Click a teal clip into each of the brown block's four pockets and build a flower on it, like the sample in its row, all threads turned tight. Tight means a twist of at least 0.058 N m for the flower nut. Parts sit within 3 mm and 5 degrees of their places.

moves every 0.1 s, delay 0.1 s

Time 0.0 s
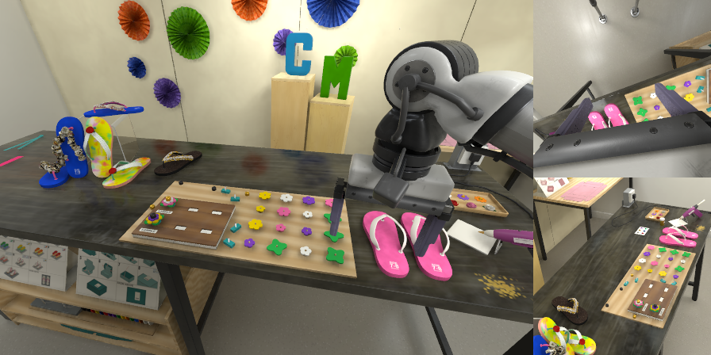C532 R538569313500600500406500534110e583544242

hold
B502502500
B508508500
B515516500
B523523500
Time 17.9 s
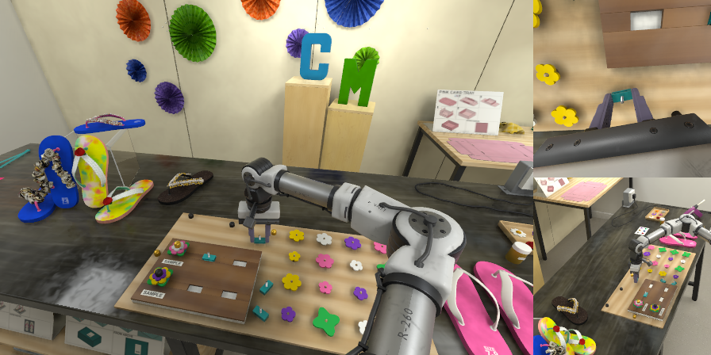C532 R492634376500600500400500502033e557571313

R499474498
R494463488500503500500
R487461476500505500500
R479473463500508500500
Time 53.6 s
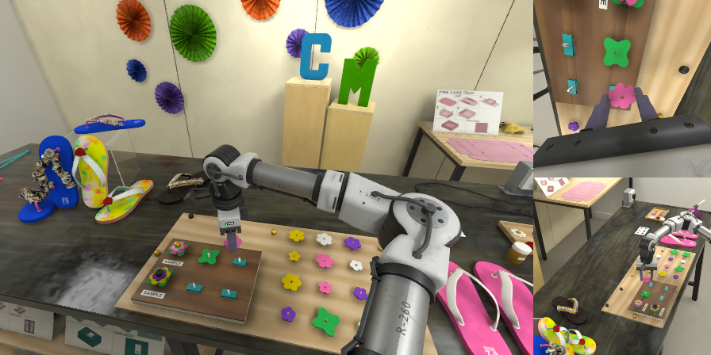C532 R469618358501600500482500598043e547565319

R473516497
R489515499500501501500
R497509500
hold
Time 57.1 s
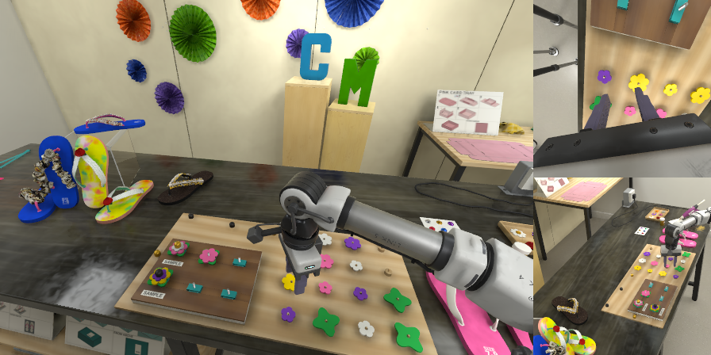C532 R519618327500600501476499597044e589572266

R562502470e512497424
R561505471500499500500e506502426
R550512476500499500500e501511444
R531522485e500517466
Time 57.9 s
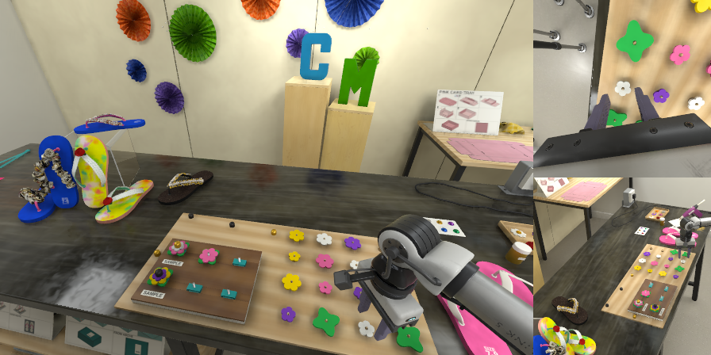C532 R550627312499600500474500597044e592579232

hold
hold
hold
R499506501500501500500
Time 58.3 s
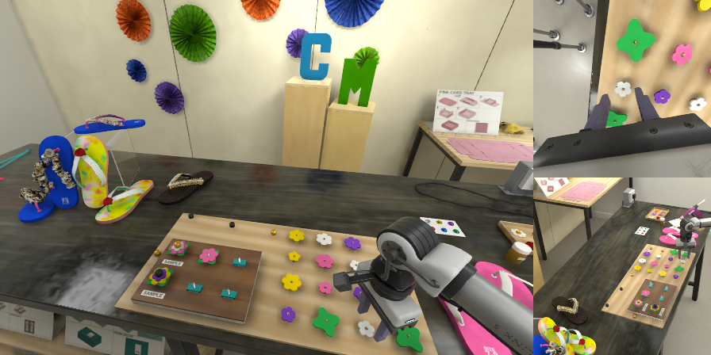C532 R550627312500600500474500597044e592579233

R498513501500502500500
R498515501
R499513500
R500508500
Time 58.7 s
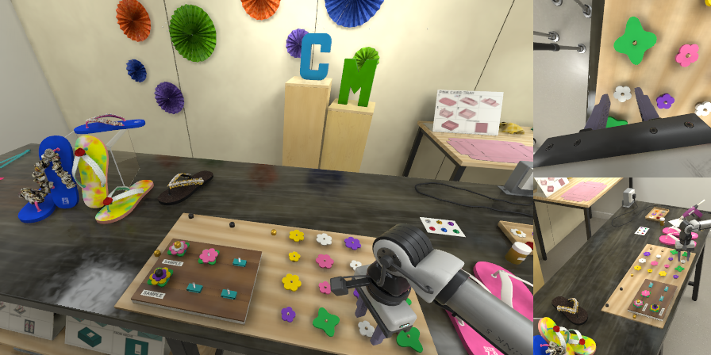C532 R550633312500600500476500597044e592581233

hold
hold
R500500500500500500481
hold
hold
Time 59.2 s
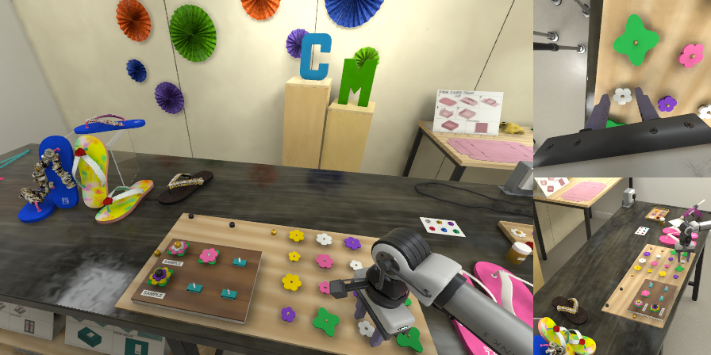C532 R550634312500600500476500597037e592582233

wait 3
R500500500500500500492
hold
hold
R500487500
R497473502
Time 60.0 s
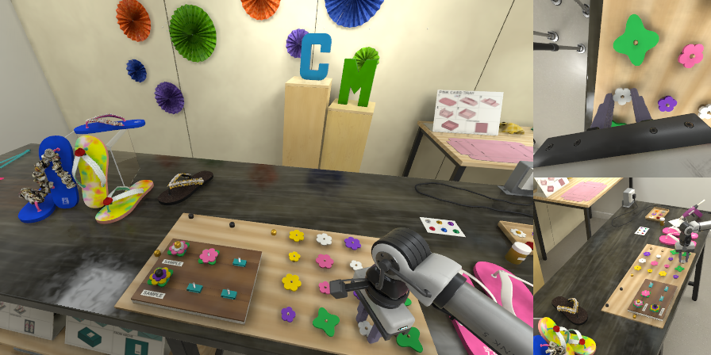C532 R550632312500600500476500597030e592581233

R485463507500501499500
R471464514500502500500
R457476521500503500500
R448490526500504500500
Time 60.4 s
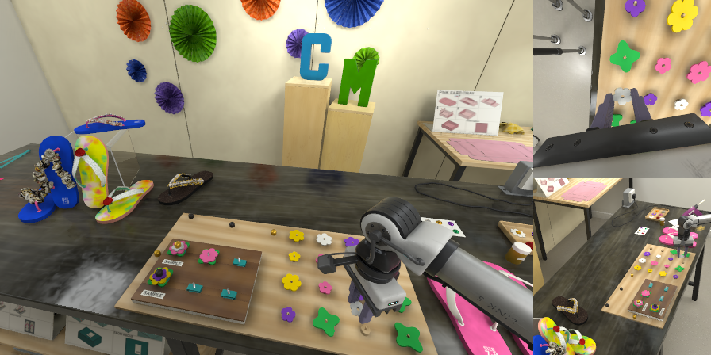C532 R539618318500600500478500598030e592571246

R444498527500505500500
R444500527500505500500
R443501527500504501500
R443500528500504501500
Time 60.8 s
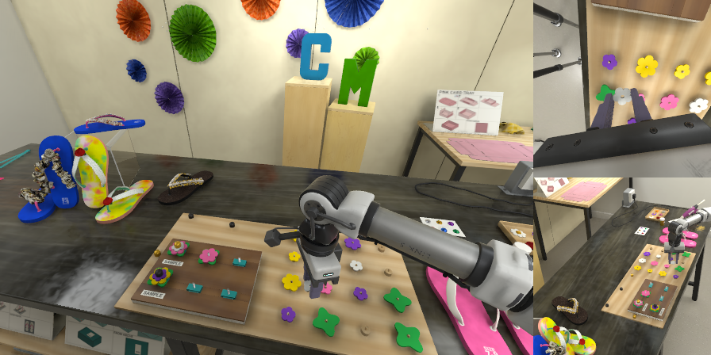C532 R515618329501600500485500599030e585565273

R443500528500504501500
R444500528501504500500
R444501527501504500500
R444500528501504500500
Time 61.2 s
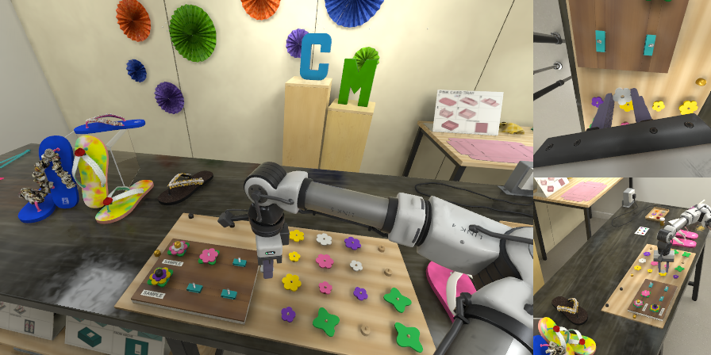C532 R492618341500600500491500600030e570561298

R444500528501504500500
R444501528501504500500
R447502526501504501500
R452504524501503501500
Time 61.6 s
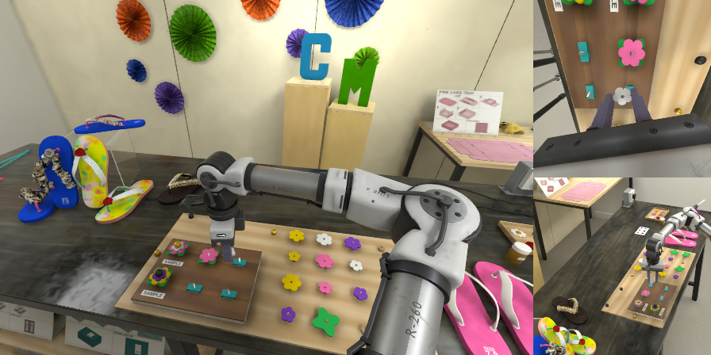C532 R469618352500600500497500600030e550559315

R467510517
R482516509500501500500
R495514504
R499508501
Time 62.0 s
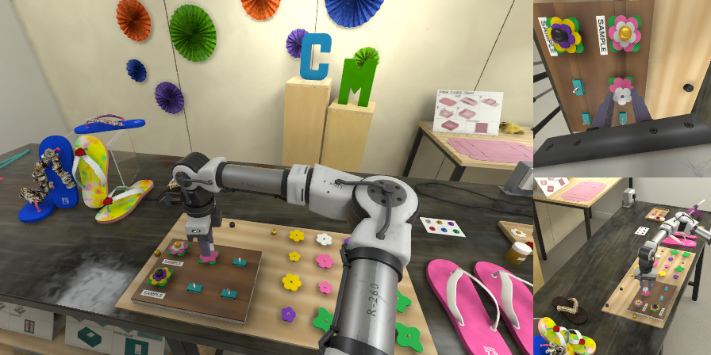C532 R459623357500600500498500600030e541562321

hold
hold
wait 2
R500503500500499500500
R500505499
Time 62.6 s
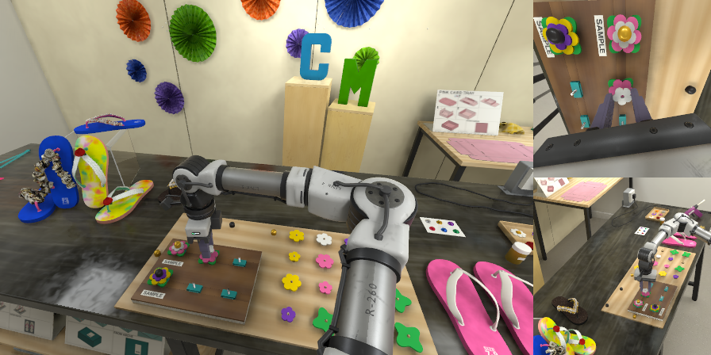C532 R459624357500600500498500600030e541562321

R500509499500499500500
R500512500
R500509500
hold
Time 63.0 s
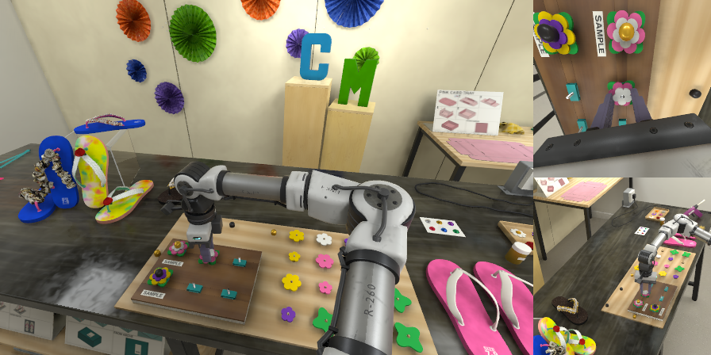C532 R459627357500600500497500600030e542564322

hold
R500501500500500500511
hold
hold
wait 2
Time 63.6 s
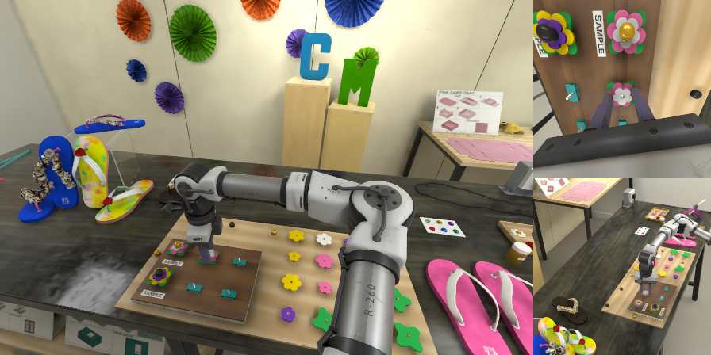C532 R459627357500600500497500600041e542564322

hold
R500499500
R499488500
R494476502500500500489
R475474505
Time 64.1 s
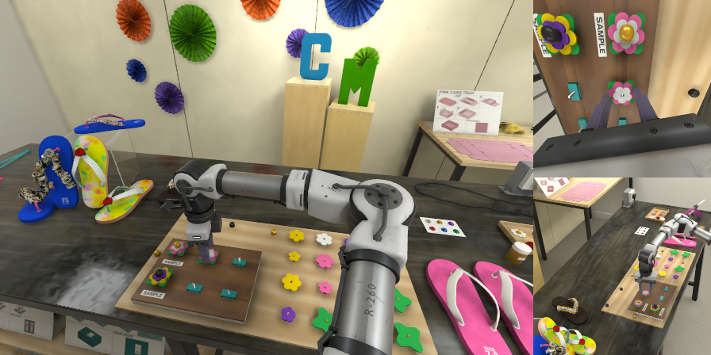C532 R458623357500600500497500600041e541562322

R455481509
R442491512
R439498513
R440506512
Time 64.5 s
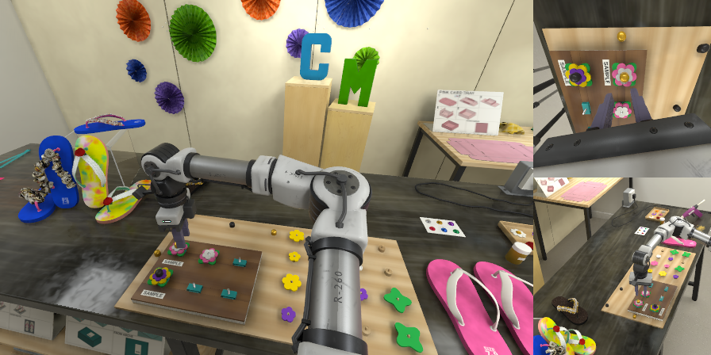C532 R437618362500600499497501600030e520560328

R445512511
R463520507
R482524504
R495518502
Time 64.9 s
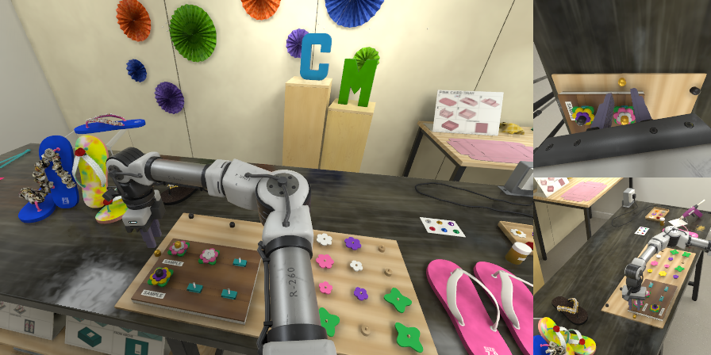C532 R420625365500600499497501600030e504565331

R499510501
hold
hold
hold
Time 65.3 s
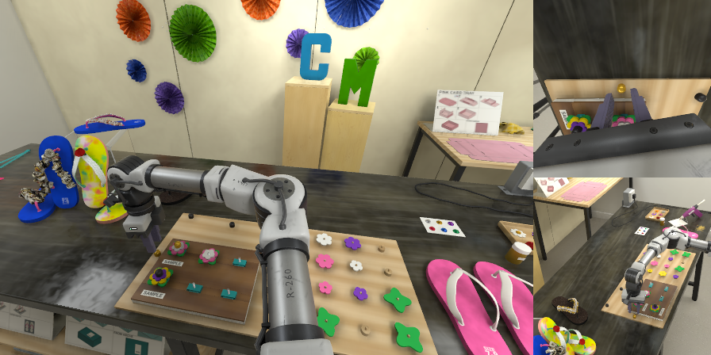C532 R420627365500600500497500600030e503567331

R500508499
R499516499
R500519499
R500517499
R500510500
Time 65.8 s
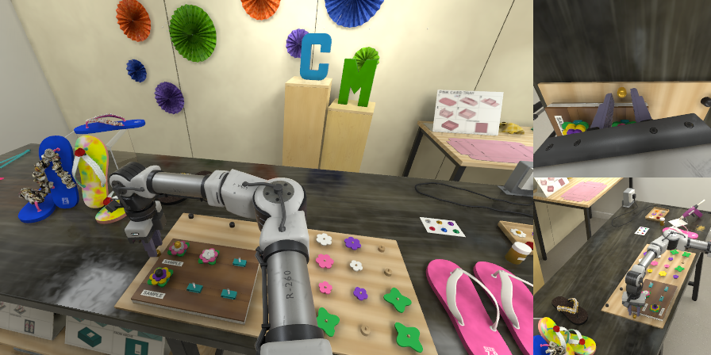C532 R420633365500600500497500600030e504570332

hold
R500500500
R500500499501500500482
R500500500
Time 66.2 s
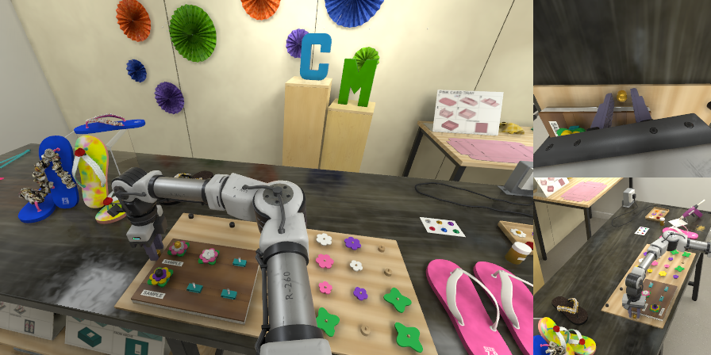C532 R420635365500600500497500600030e504570332

R500500501500500500500
hold
R500500500
hold
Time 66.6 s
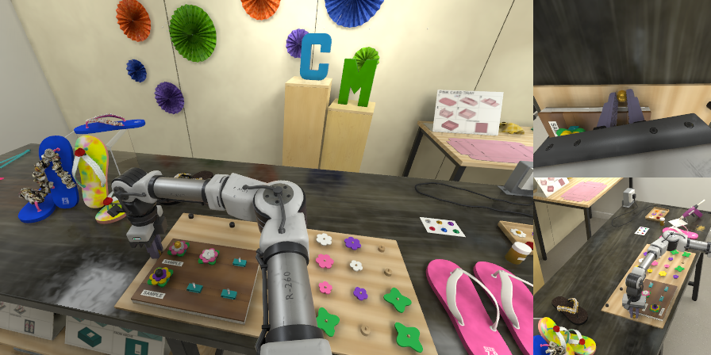C532 R420635365500600500497500600017e504570332

hold
R500500500500500500494
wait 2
R501485500500499500500
R503469499500494500500
R512460497500477500500
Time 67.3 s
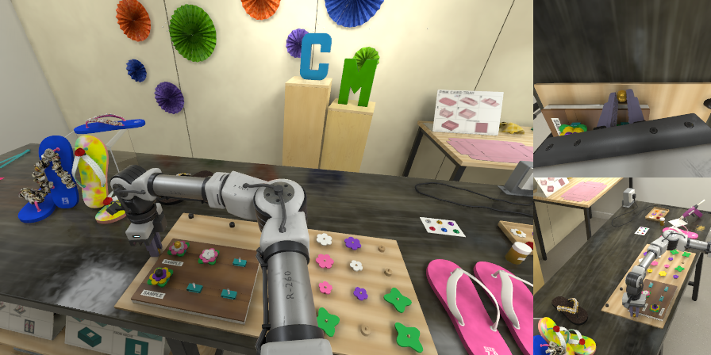C532 R420629364500600500494500600017e504567331

R523463495500459500500
R530475495499447500500
R532488494499441499500
R533497494499439499500
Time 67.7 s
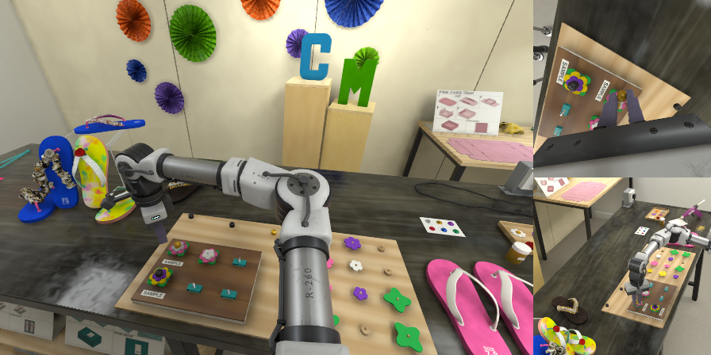C532 R431618362500600500431499572017e516564330

R533500493499439499500
R534501493499439500500
R533500494500439500500
R533500494500439500500
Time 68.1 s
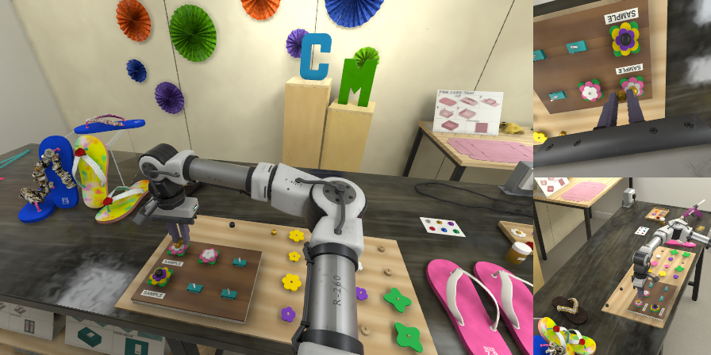C532 R445618360499600501400499492017e530567327

R532501493499440499500
R528503494499448499500
R522507496500459499500
R514509498500474500500
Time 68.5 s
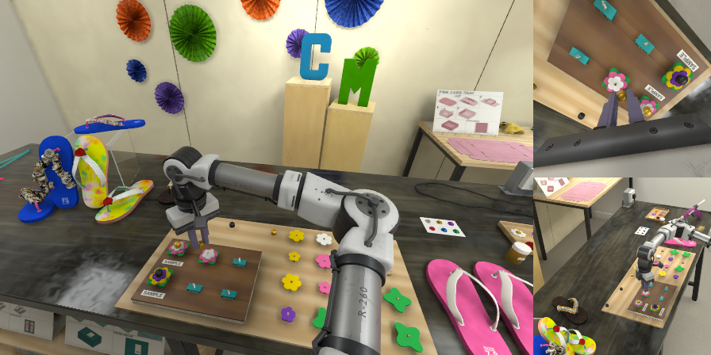C532 R457619357500600500432500427017e540571324

R506509499500487500500
R502508499
R501506499
R500503500
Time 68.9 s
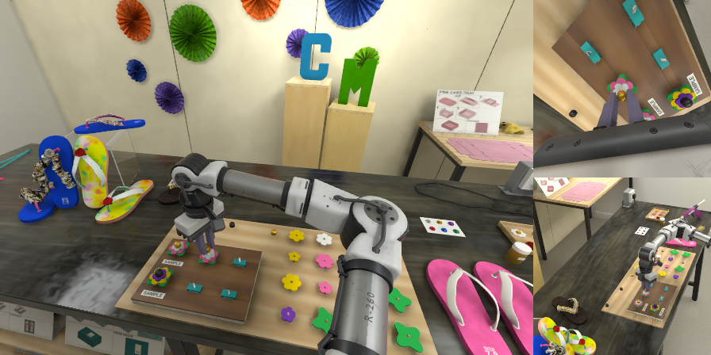C532 R459622357500600500441500419017e542573323

hold
hold
R500500500
R500501500
R500502500
